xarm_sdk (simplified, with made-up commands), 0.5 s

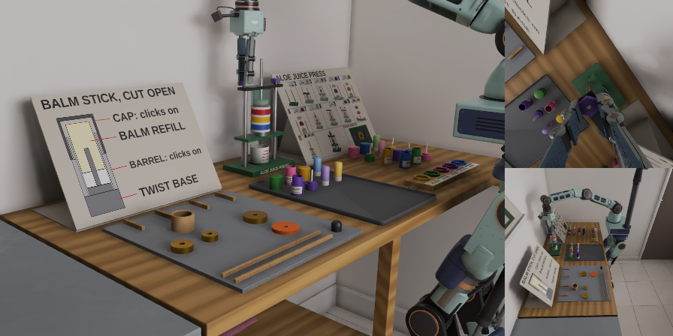R 657 265 270, 0 1 -100, 93 -37 0, 27. Base. Camera -426 1430 441, 65 -72 -26, -74 -67 1
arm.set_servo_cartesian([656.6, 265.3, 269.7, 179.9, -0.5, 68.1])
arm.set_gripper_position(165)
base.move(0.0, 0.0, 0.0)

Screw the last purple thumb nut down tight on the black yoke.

arm.set_servo_cartesian([656.8, 265.3, 269.6, 180.3, -0.2, 7.0])
arm.set_gripper_position(137)
base.move(0.1, 0.1, 0.0)
